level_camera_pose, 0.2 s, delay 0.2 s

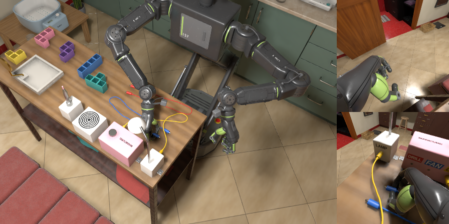R -24 1280 723, 43 89 -18, -52 8 -85, 2, tips 18 34 106, 19 57 107, 7 43 68, -10 40 60, -21 40 54. L 239 1126 586, -43 87 -24, -72 -17 67, 21, tips 17 -22 106, 17 -72 107, 7 -43 75, -10 -40 66, -22 -39 59. Base. Camera 1277, 2 83 56, 100 -3 0
R494820431543589482448508415002t500500500i500500500m500500500r500500500l500500500 L560781397457587476428483567021t500500500i500500500m500500500r500500500l500500500 B500500500

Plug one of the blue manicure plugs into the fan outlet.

R494814431539589476436508424000t501503498i501496499m500500496r500501497l500501497 L560782396457587476428483567021t500501501i500499500l501500500
